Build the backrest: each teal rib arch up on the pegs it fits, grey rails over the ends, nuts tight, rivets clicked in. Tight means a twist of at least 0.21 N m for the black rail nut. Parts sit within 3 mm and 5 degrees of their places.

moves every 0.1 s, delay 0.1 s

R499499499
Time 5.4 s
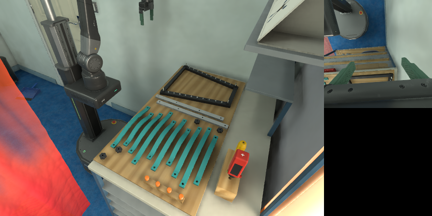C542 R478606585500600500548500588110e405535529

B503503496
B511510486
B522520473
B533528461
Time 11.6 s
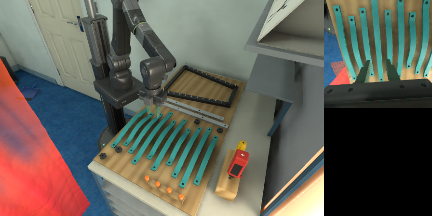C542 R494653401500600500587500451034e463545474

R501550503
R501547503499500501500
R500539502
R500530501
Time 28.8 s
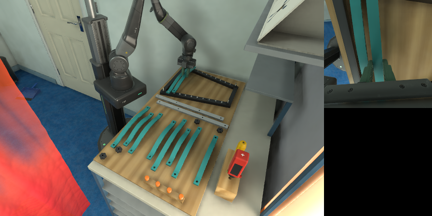C542 R543673520500600500587500451021e482544524

hold
hold
R499501499
R499503499
R499504500
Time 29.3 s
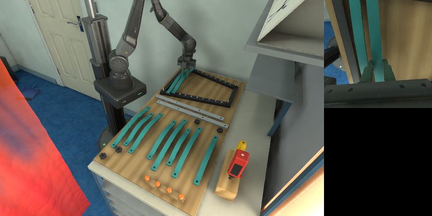C542 R543674520500600500587500451021e483545524

R499505500
R499505500
R499504499
hold
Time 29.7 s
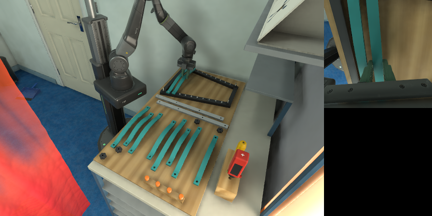C542 R543676520500600500587500451021e484545525

hold
R499500500500500500514
R499500500500500500506
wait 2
R499499499
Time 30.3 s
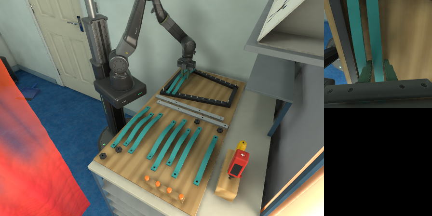C542 R543676520500600500587500451035e484546525

R499487499
R498474497
R494474481
R491481463
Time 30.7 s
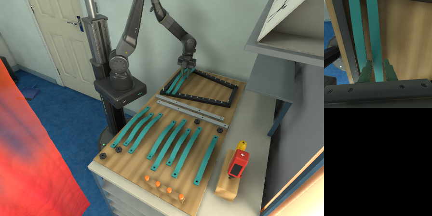C542 R542669519500600500587500451027e478542522

R489490450
R489496446500500500507
R488499445
R488500446
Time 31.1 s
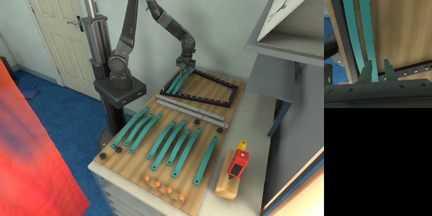C542 R538665498500600501587500451027e475541513

R488500446
R488500445
R488500445
R488500445
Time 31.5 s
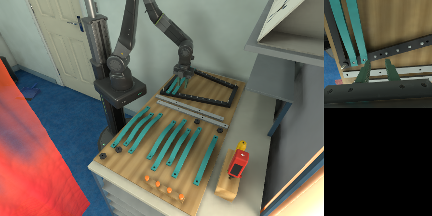C542 R533666475500600501587500451034e475541504

R488500445
R488500445
R488500445
R488499445
